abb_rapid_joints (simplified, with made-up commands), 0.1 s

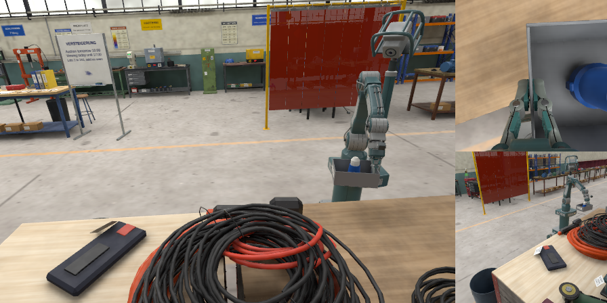R joints 9 4 115 1 31 -1, 509 -71 1052, 49 -8 -87, -15 -99 0, 3. Base. Camera 1593 -559 1609, -91 -12 -39, -12 99 -4
MoveAbsJ [9.1,4.0,115.3,0.5,30.6,-0.7], v10, fine, tool0;
g_MoveTo 2.7;
Set_base [0.0,0.0,0.0];

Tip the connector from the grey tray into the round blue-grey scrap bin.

MoveAbsJ [9.1,3.9,115.3,-0.1,30.7,-0.4], v400, fine, tool0;
g_MoveTo 0.0;
Set_base [-1.3,-40.6,-4.1];
